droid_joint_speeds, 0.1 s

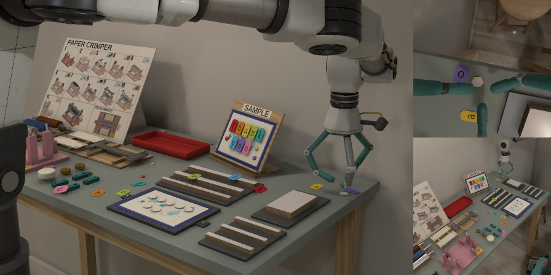R joints 80 41 -105 48 -82 67 33, 666 -366 10, 3 -2 -100, -90 44 -4, 27, tips 0 -20 167, 17 10 168, -17 10 168. Torso joints 455. Base. Camera -517 -753 510, 81 51 -29, 53 -85 0

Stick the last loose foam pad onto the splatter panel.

[0.00, 0.00, 0.00, 0.00, 0.00, 0.00, 0.00, 0.84, 0.000, 0.000, 0.000, 0.000, 0.000, 0.000, 0.000, 0.000, 0.000, 0.000, 0.000, 0.000, 0.00]
